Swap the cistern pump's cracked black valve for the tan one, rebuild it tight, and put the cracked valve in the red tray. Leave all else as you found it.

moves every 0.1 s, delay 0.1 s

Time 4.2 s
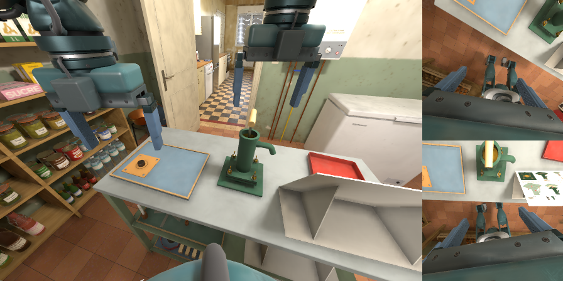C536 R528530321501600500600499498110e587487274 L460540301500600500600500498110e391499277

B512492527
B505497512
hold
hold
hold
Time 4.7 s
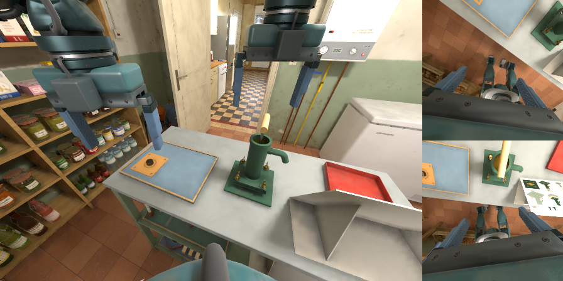C536 R528530321501600500600499498110e587487278 L460540302500600500600500498110e391499276

hold
R505504502500504500500 L501502501
R512508503499510499500 L503504502
R522514507499518499500 L507510505500498499500
R530520510499525499500 L512518510500497498500
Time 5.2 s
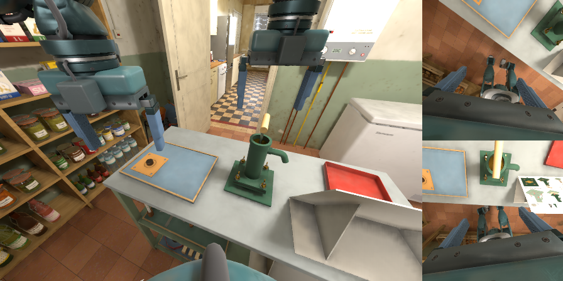C536 R531533322502600499599498487110e589488277 L461542302500600500600500499110e391500276

R535523511499530499500e517506494 L516524513500496498500
R537525512498532498500e516506493 L519528515500495498500
R538524512498532498500e515508495 L520530516500495498500
R538525512498532498500 L520531516500496497500
R536527514499533498500e518517502 L520531516500496497500
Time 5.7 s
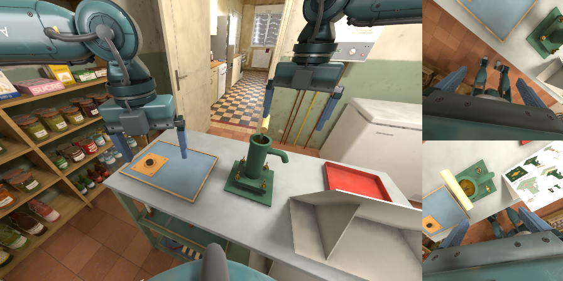C536 R551545328503600495577495436110e597492274 L470556310504600500600496507110e397502284

R533528517499532498500e517524508 L520530516501495497500
R529531525498532499500e510525514 L520530516501495497500
R525533532498532500500e503525520 L520530516501495497500
R520536538498532500500e496525524 L520530516500495497500
R517537540498532500500e490525526 L520530516500495498500
